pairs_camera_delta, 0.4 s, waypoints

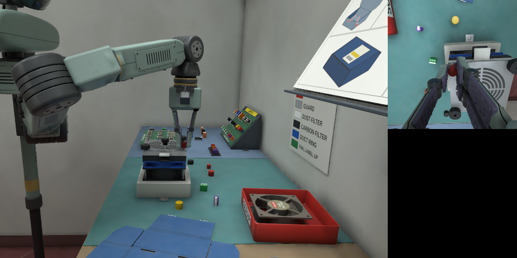R -27 32 833, -3 98 21, -100 -3 -2, 13. Base. Camera 366, 3 -98 -21

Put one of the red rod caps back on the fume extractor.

position x=+0 y=+4 z=+1 rotation rx=-0.1 ry=+0.0 rz=+0.0 grip=-5 | base forward=+0 left=+0 turn_left=+0.0
